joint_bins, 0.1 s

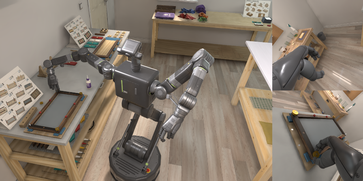R joints 82 108 -93 67 134 -86 -101, 199 -661 59, -1 0 -100, 57 82 -1, 18, tips 14 31 124, 24 64 125, 6 64 124, -10 40 65, -21 39 59. L joints 22 147 -27 120 -20 37 146, 332 392 272, 0 0 -100, -95 30 0, 46, tips 15 -16 124, 24 -77 125, 6 -77 125, -10 -40 66, -22 -39 60. Torso joints 294. Base. Camera 1015 607 1119, -68 -40 -62, -52 85 1

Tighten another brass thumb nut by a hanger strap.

124 142 128 149 125 160 164 4 129 131 126 128 126 127 128 126 127 128 128 127 129 128 127 128 128 128 128 128 128 128 122 128 128 128 128 128 128 128 128 128 128 128 128 128 128 128 128 128 128 128
